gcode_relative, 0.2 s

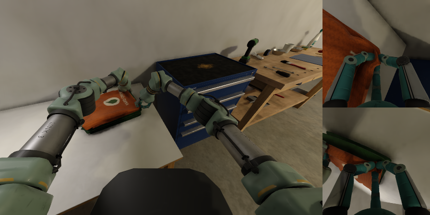R 637 137 862, 14 52 -84, -97 -11 -23, 6, tips 0 -12 144, 8 3 143, -12 3 144. L 822 269 864, 62 18 -76, 78 -1 63, 8, tips 0 12 144, 13 -5 143, -9 -4 142. Base. Head 0 42. Camera 110 2 1324, 74 0 -67, 0 -100 0

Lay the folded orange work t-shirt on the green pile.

T1 G91 G1 X0.0 Y-0.5 Z-0.4 A0.0 B0.0 C0.0 S7.9
T2 G91 G1 X0.2 Y-0.2 Z-0.6 A0.0 B0.0 C0.0 S3.7
